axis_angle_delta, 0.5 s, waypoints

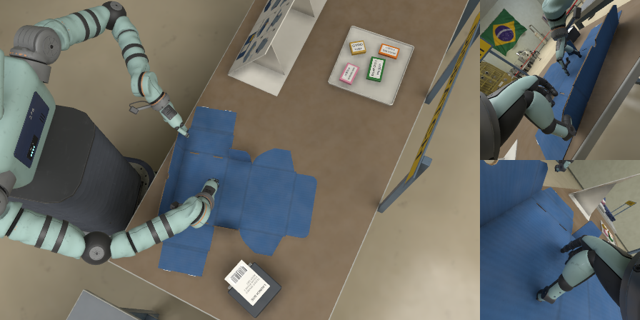R 574 -16 792, 0 1 -100, 20 98 1, 59, tips 13 -10 102, 13 85 105, 5 37 62. L 440 156 852, 18 -11 -98, -83 52 -21, 29, tips 13 -11 91, 13 -68 91, 5 -37 63. Base. Camera 838 -368 2422, -11 28 -95, 98 19 -6

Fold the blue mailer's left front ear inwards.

right position: 0.0 -0.1 -1.1; rotation: -0.96 0.24 -0.17 0.7; gripper: 4.3; thumb: 0.0 0.5 0.2; index: 0.1 -1.2 0.2; middle: 0.0 0.0 0.0
left position: 2.9 0.0 -3.6; rotation: 0.01 0.03 -1.00 4.6; gripper: 2.9; thumb: 0.0 0.0 0.0; index: 0.0 0.0 0.0; middle: 0.0 0.0 0.0
base: 0.0 0.0 0.0
